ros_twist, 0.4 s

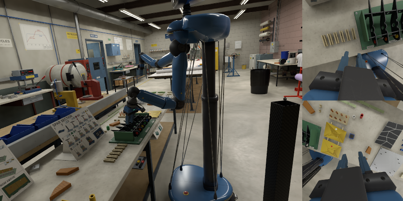R 618 -596 1210, 15 9 -98, 50 -87 0, 36. L 424 352 1001, 31 -14 -94, -43 -90 0, 27. Base. Camera -47 1423 1434, 26 -93 -25, -96 -25 -9

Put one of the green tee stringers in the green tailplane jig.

right_twist: {linear: {x: 0.000, y: 0.000, z: 0.000}, angular: {x: 0.00, y: 0.00, z: 0.00}}
right_gripper: {position: 0.036}
left_twist: {linear: {x: -0.001, y: 0.002, z: 0.000}, angular: {x: 0.00, y: 0.00, z: 0.00}}
left_gripper: {position: 0.027}
cmd_vel: {linear: {x: -0.031, y: -0.096}, angular: {z: 0.186}}
